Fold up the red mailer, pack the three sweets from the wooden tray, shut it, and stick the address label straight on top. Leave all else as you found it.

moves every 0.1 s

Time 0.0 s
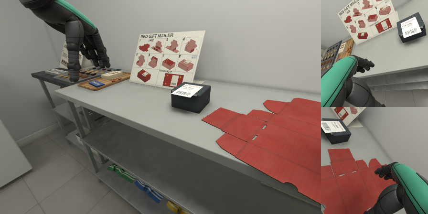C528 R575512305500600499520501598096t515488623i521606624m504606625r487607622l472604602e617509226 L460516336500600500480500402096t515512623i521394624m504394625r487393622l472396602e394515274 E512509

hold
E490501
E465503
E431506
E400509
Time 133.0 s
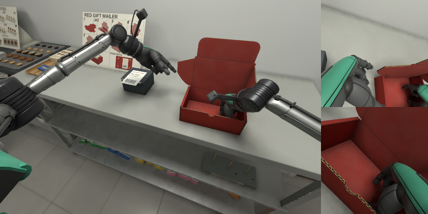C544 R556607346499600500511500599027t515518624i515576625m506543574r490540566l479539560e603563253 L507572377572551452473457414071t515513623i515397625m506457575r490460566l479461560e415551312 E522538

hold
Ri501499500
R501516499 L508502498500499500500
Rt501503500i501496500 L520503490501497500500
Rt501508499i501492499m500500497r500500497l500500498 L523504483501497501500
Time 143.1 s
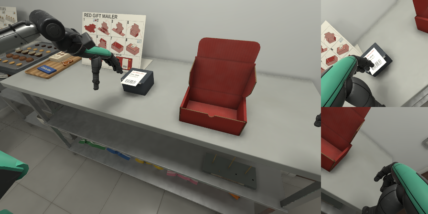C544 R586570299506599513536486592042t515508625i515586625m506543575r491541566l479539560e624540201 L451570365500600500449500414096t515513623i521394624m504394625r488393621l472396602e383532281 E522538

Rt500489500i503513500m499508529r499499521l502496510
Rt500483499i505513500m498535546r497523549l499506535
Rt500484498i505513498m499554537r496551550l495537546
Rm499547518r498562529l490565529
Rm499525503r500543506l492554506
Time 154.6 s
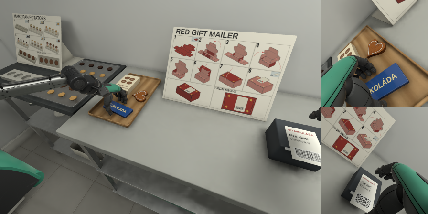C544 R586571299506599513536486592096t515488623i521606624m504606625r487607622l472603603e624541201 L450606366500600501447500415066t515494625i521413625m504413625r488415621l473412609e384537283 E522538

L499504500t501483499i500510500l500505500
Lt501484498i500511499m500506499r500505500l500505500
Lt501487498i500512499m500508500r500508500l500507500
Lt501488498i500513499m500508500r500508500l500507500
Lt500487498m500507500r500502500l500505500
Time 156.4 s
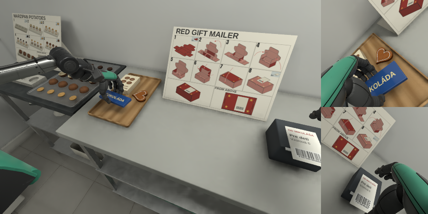C544 R586570299506599513536486592096t515488623i521606624m504606625r487607622l472603603e624540201 L450591366500600500446500416045t515482624i521422625m504422625r488422622l473426609e382534280 E522538

hold
L500500501
hold
hold
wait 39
Lt501484497i500509499m499506499r501502499
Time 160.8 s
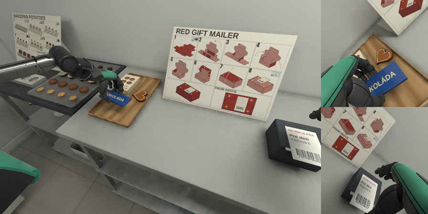C544 R586571299506599513536486592096t515488623i521606624m504606625r487607622l472603603e624540201 L450591366500600500446500416045t515482624i521422625m504422625r488422622l473426609e383534280 E522538

hold
hold
hold
hold
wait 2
L500499507500492500500
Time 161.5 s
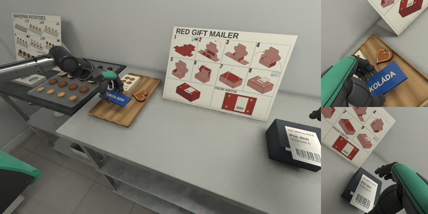C544 R586571299506599513536486592096t515488623i521606624m504606625r487607622l472603603e624540201 L450591366500600500447500415045t516482624i521422625m503422625r489422621l473426609e383534280 E522538

L501499513500484500500
L501499516500481500500
L501499516500481500500
L501499516501481500500
L501499516501481500500
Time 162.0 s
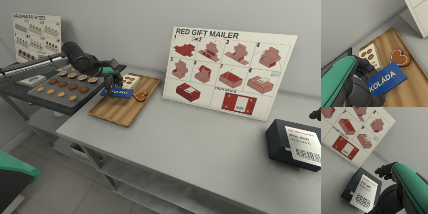C544 R586571299506599513536486592096t515488623i521606624m504606625r487607622l472603603e624540201 L450591374500600500478500402045t516482624i521422625m503422625r489422621l473426609e386538286 E522538

L501499516500481501500
L501499516500481501500
L501499516500481500500e513507516
L501499516501481500500e514506516
L501499515501481501500e516507517
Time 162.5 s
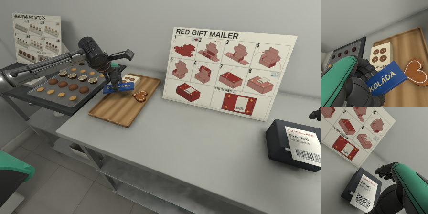C544 R586571299506599513536486592096t515488623i521606624m504606625r487607622l472603603e624541201 L451591383500600500513500401045t516482624i521422625m503422625r489422621l473426609e393542295 E522538

L501500515500481501500e518508518
L501499516500481500500
L501499516500481500500m501505499r499500500
L501499515500482500500
L501499515500482501500
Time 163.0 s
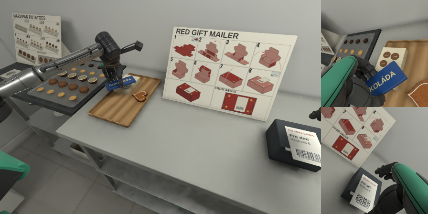C544 R586571299506599513536486592096t515488623i521606624m504606625r487607622l472603603e624540201 L451591391500600499545499411045t516482624i521422625m504422625r488422621l473426609e403546304 E522538

L501499516500481500500
L502499516501481500500
L501499516501481501500
L502499515500481501500
L502499515500481500500
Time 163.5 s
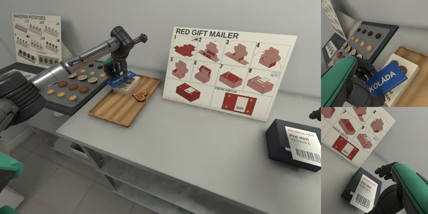C544 R586571299506599513536486592096t515488623i521606624m504606625r487607622l472603603e624541201 L452591399500600499573499432045t516482624i521422625m504422625r488422621l473426609e416548313 E522538

L501499516500481500500
L501499516501481500500
L501501515501483500500
L501507510500487501500
L501512506500491501500
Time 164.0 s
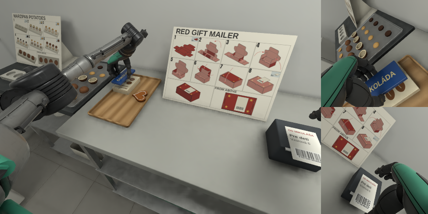C544 R586571299506599513536486592096t515488623i521606624m504606625r487607622l472603603e624541201 L452593406500600499589500455045t516482624i521422625m504422625r488422621l473426609e433547319 E522538

L500515503
L499515501
L500513500
L500510500
hold
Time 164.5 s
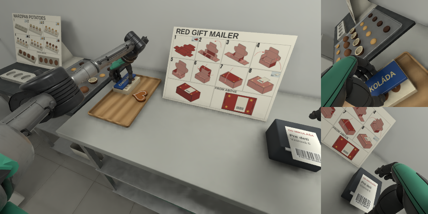C544 R586571299506599513536486592096t515488623i521606624m504606625r487607622l472603603e624541201 L452600407500600499590500457045t516482624i521422625m504422625r488422621l473426609e437550319 E522538

L500501500t499485497m500506498r501501500
hold
hold
hold
hold
L499498498
